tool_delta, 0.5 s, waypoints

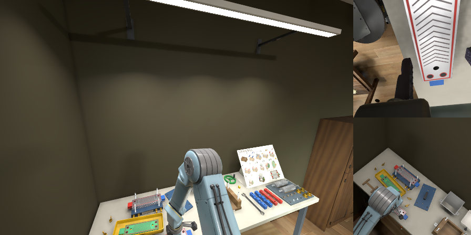R -5 721 447, 1 100 0, -29 1 96, 67. Base. Camera 773, 0 21 98, 100 0 0

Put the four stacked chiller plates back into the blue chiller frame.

R511503527500501500501 B500500500
